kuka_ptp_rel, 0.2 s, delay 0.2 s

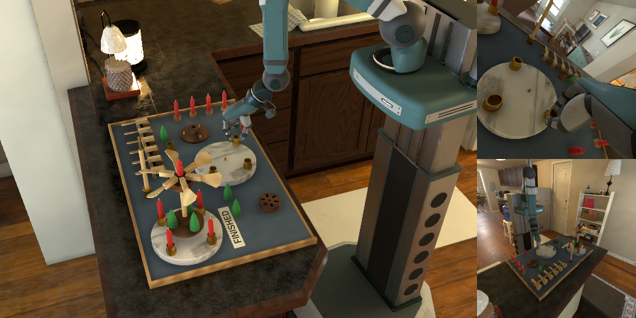R joints 31 52 131 -40 -1, 433 -208 986, 0 -2 -100, 87 -50 1, 6, tips 15 31 124, 16 60 125, 7 45 63. Torso joints 885. Base. Camera 955 994 2008, -31 -70 -65, -91 41 -1

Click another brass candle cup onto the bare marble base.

PTP_REL {A1 -0.01, A2 0.80, A3 -0.38, A4 -0.43, A5 0.01}
GRIP(0.0)
